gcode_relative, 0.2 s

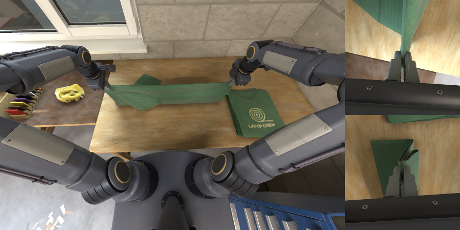R 491 -330 974, 26 0 -97, -97 0 -26, 4. L 491 309 974, 26 0 -97, -97 0 -26, 4. Base. Head -2 61. Camera 38 -3 1468, 48 -2 -87, -4 -100 0

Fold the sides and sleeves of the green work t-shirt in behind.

T1 G91 G1 X17.0 Y0.2 Z14.2 A0.0 B0.0 C0.0 S0.0
T2 G91 G1 X17.1 Y0.1 Z14.3 A0.0 B0.0 C0.0 S0.0
